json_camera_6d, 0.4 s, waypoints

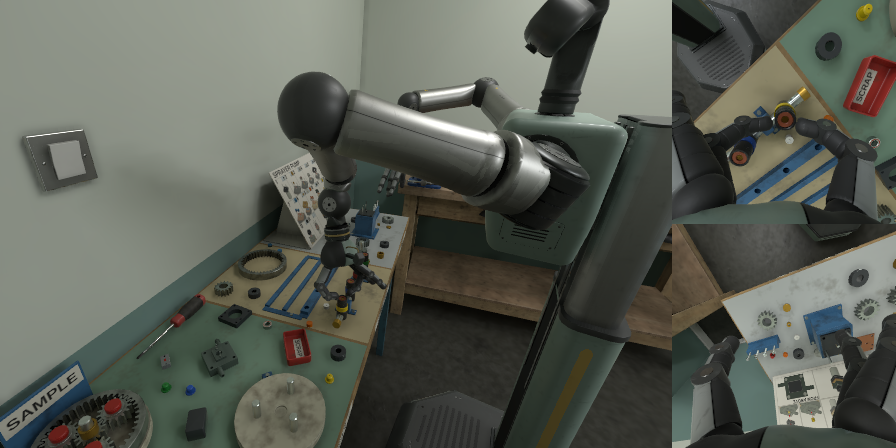R 235 -142 1232, -2 91 42, -55 34 -76, 114, tips 0 -64 147, 23 102 129, 0 68 148, -23 102 129. L 17 179 767, 9 98 18, -89 16 -42, 23, tips 0 22 129, 23 -103 129, 0 -20 131, -23 -101 131. Base. Camera 553, 3 -91 -42
{"right": {"position": [0.235, -0.142, 1.232], "rotation": [0.837, 0.248, -0.488, -0.547, 0.343, -0.764], "gripper": 0.114, "thumb": [0.000, -0.064, 0.147], "index": [0.023, 0.102, 0.129], "middle": [0.000, 0.068, 0.148], "ring": [-0.023, 0.102, 0.129]}, "left": {"position": [0.017, 0.179, 0.767], "rotation": [0.439, 0.126, -0.889, -0.894, 0.161, -0.419], "gripper": 0.023, "thumb": [0.000, 0.022, 0.129], "index": [0.023, -0.103, 0.129], "middle": [0.000, -0.020, 0.131], "ring": [-0.023, -0.101, 0.131]}, "base": [0.000, 0.000, 0.000]}

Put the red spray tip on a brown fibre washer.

{"right": {"position": [0.234, -0.143, 1.231], "rotation": [0.837, 0.248, -0.488, -0.547, 0.342, -0.764], "gripper": 0.126, "thumb": [0.000, -0.071, 0.145], "index": [0.023, 0.102, 0.129], "middle": [0.000, 0.070, 0.147], "ring": [-0.023, 0.102, 0.129]}, "left": {"position": [0.017, 0.173, 0.766], "rotation": [0.439, 0.126, -0.889, -0.894, 0.161, -0.419], "gripper": 0.023, "thumb": [0.000, 0.022, 0.129], "index": [0.023, -0.102, 0.129], "middle": [0.000, -0.020, 0.131], "ring": [-0.023, -0.103, 0.129]}, "base": [0.000, 0.000, 0.000]}
